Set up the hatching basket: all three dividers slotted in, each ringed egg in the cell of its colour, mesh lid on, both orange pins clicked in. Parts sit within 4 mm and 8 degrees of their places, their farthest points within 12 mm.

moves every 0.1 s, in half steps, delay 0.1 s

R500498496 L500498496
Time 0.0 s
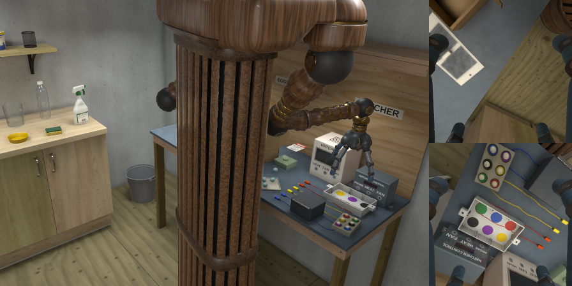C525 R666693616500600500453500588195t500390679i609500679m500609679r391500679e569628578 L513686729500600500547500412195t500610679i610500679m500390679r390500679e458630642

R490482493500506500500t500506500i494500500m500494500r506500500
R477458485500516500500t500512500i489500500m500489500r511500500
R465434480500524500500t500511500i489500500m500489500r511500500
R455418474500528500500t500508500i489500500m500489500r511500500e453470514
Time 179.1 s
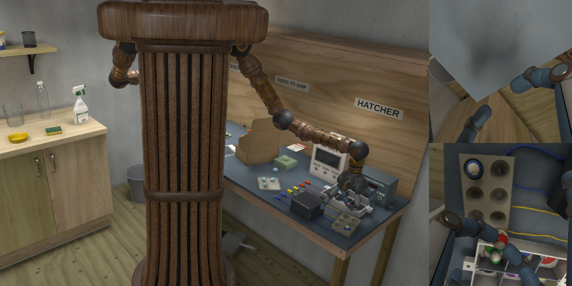C525 R667735605502600500488500599018t500481662i621500675m499519662r384500676e596664682 L439711829501600500579499439046t500532663i644500659m500467663r354500657e375637747

R496474584502514500500i497502501e465514556
R489498595502516500500e451518557
R481518595502516500500e439522553
R476530587502514500500e434524543
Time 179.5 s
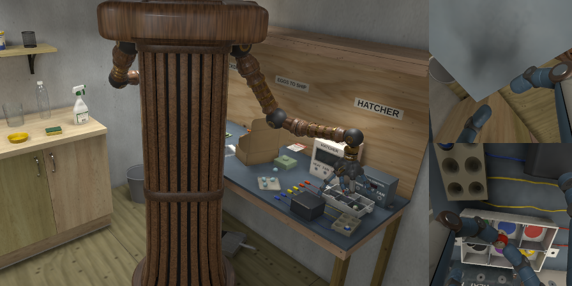C525 R666730623504600500498500600018t500481662i616500677m499519662r384500677e587667693 L439711830500600500579499439046t500532663i644500659m500467663r354500657e375637747

R474534577502512500500e436522533
R475532561502508500500e443518525
R480526545502504500500
R489514523
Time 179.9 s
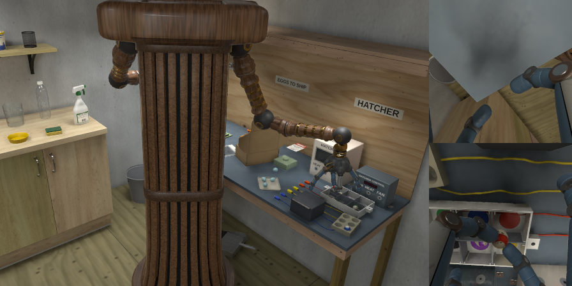C525 R661737640505600500507500600018t500481662i616500677m499519662r384500677e573672701 L439711830501600500579499439046t500532663i644500659m500467663r354500657e375637747

hold
hold
hold
R498518498
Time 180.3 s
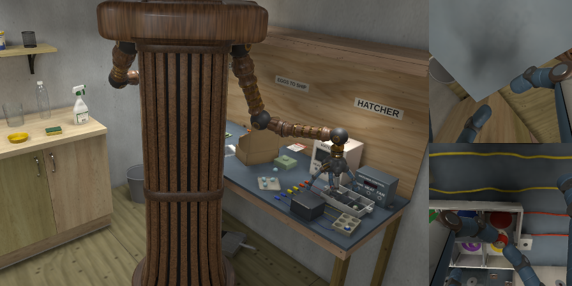C525 R660739644505600500507499600018t500481662i616500677m499519662r384500677e571673701 L439711829501600500579499439046t500532663i644500659m500467663r354500657e375637747

R498536498
R498538498
R498530498
R498518498
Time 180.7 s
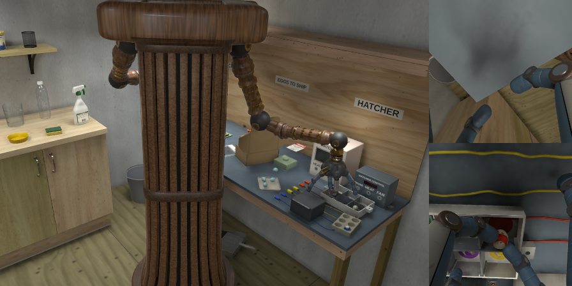C525 R660745644505600500507499600018t500481662i616500677m499519662r384500677e570673700 L439711829501600500579499439046t500532663i644500659m500467663r354500657e375637747

hold
hold
hold
Rt500502498m501496498
Rt500500501m500499500
